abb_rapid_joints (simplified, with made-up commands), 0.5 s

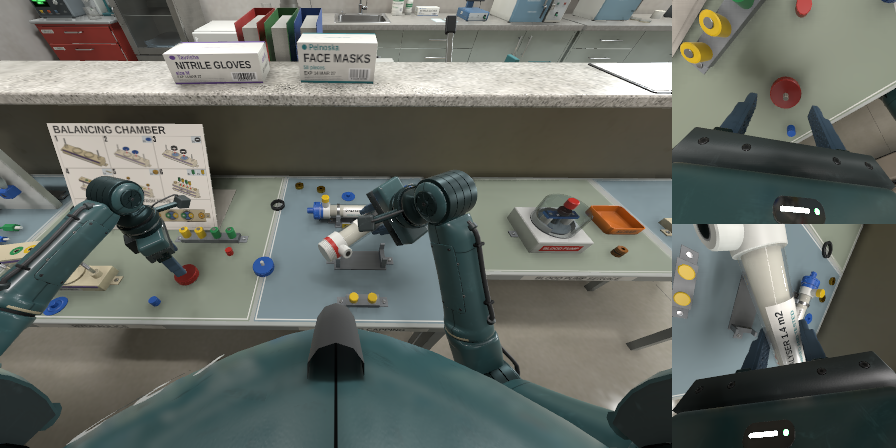R joints 19 1 -18 123 15 -102 78, 465 -77 190, 52 33 -79, 59 52 61, 39. L joints 24 50 -20 94 54 -99 143, 443 390 74, 2 -1 -100, -81 -59 -1, 72. Torso joints 427. Base. Head 0 48. Camera 108 0 573, 67 0 -74, 0 -100 0
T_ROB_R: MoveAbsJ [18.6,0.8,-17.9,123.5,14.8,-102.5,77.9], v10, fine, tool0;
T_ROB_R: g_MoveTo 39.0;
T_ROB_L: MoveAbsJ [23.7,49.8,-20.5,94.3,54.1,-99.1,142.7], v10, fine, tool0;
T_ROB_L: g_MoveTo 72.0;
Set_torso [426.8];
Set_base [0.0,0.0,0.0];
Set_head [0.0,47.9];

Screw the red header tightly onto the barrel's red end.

T_ROB_R: MoveAbsJ [14.7,-3.9,-9.9,129.6,17.8,-106.0,109.6], v80, fine, tool0;
T_ROB_R: g_MoveTo 29.1;
T_ROB_L: MoveAbsJ [23.6,49.9,-20.4,94.5,54.1,-99.0,142.9], v10, fine, tool0;
Set_base [0.0,0.1,0.0];
Set_head [-0.1,47.9];
